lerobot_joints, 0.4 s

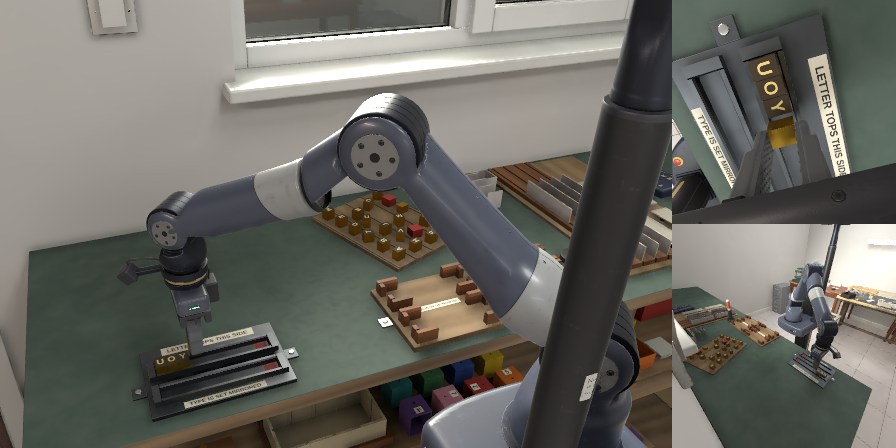R joints -52 54 59 0 67 141, 414 452 58, 0 0 -100, 100 2 0, 23. Torso joints 410. Base. Camera -387 527 728, 80 -32 -50, -36 -93 1
{"j1.pos": -51.9, "j2.pos": 54.0, "j3.pos": 59.4, "j4.pos": -0.1, "j5.pos": 66.7, "j6.pos": 140.7, "grip.pos": 21, "t1.pos": 410.1, "forward.pos": 0.0, "left.pos": 0.0, "turn_left.pos": 0.0}

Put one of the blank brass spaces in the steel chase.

{"j1.pos": -51.9, "j2.pos": 55.2, "j3.pos": 60.3, "j4.pos": -0.1, "j5.pos": 64.7, "j6.pos": 140.6, "grip.pos": 0, "t1.pos": 410.1, "forward.pos": -0.1, "left.pos": -0.2, "turn_left.pos": 0.0}
